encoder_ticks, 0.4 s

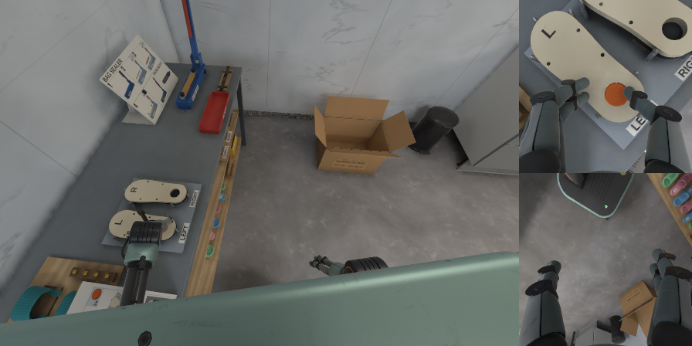R joints -51 0 135 0 -80 -32, 165 -238 926, 6 0 -100, 85 53 5, 126, tips 0 -75 146, 12 74 147, -12 74 147. L joints -16 6 101 -15 -62 121, 422 339 880, 41 31 -86, 43 -89 -11, 49, tips 0 35 146, 12 -30 146, -12 -31 147. Torso joints 901. Base. Camera 120 -9 1649, 54 -7 -84, -13 -99 0
1467,2052,3580,2051,1137,1686,126,0,-75,146,12,74,147,-12,74,147,1871,2117,3201,1878,1342,3429,49,0,35,146,12,-30,146,-12,-31,147,901,0,0,2048

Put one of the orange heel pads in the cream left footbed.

1468,2053,3580,2052,1137,1687,126,0,-75,146,12,74,147,-12,74,147,1856,2147,3187,1899,1367,3445,46,0,33,146,12,-30,146,-12,-31,147,901,0,0,2048
